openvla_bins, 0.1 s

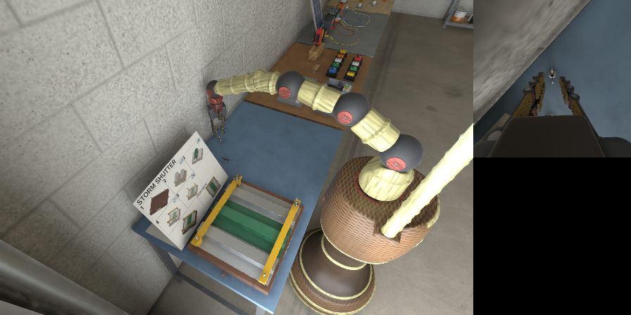R -98 -147 1423, 3 66 75, 94 -27 20, 34. Base. Camera 1834, -3 -66 -75

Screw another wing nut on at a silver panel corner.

128 132 133 128 127 127 65 128 128 128
